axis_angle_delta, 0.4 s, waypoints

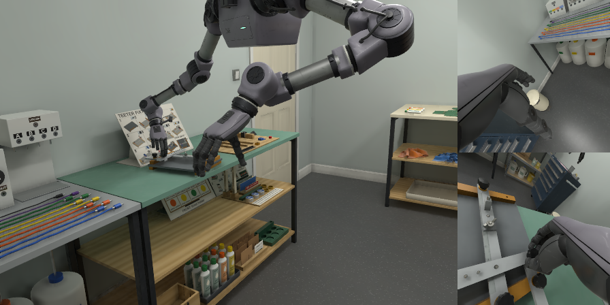R 236 -555 80, -1 -1 -100, 10 100 -1, 19, tips 15 29 124, 22 62 125, 5 64 125, -11 40 64, -27 38 58. L 321 390 278, 0 0 -100, -100 0 0, 96, tips 15 12 123, 26 -105 124, 5 -106 125, -16 -106 122, -40 -102 103. Base. Camera 646 1191 541, -38 -89 -26, -91 41 -4

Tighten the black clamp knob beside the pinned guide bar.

right position: 0.0 0.2 0.1; rotation: 0.00 -0.01 -1.00 50.0; gripper: 0.3; thumb: 0.2 1.3 -0.3; index: 0.0 -0.5 -0.1; middle: 0.0 -0.7 -0.2; ring: 0.0 0.0 -0.4; little: 0.0 0.0 -0.3
left position: 0.0 0.0 0.0
base: 0.0 0.0 0.0
